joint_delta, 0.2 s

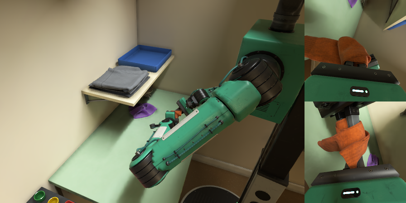R joints 6 31 -54 118 -1 -52 149, 445 -40 202, 61 42 -67, 75 -4 66, 10. L joints 40 41 -91 106 146 0 173, 431 -14 223, 26 -90 -35, 23 -29 93, 11. Torso joints 919. Base. Camera 63 836 953, 43 -71 -56, -85 -53 2

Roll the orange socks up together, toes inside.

R500499499501499498500497 L501498499499500500500501 B500500500
